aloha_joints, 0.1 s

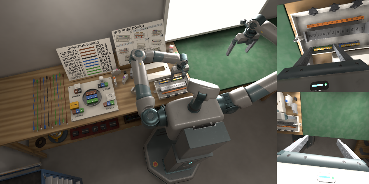R joints -4 121 25 112 -54 96 -148, 416 -451 351, 0 0 -100, 0 -100 0, 128. L joints 96 4 -104 104 -88 76 -77, 480 -96 25, 0 0 -100, -6 100 0, 92. Torso joints 616. Base. Camera -303 347 1408, 46 -6 -88, -19 -98 -3
[1.669, 0.062, -1.808, 1.814, -1.532, 1.320, -1.345, 0.72, -0.066, 2.103, 0.445, 1.950, -0.943, 1.670, -2.590, 1.00, 0.616, 0.000, 0.000, 0.000]

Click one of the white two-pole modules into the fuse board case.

[1.691, 0.066, -1.788, 1.817, -1.505, 1.337, -1.350, 0.72, -0.066, 2.103, 0.444, 1.951, -0.943, 1.670, -2.589, 1.00, 0.616, 0.000, 0.000, 0.000]
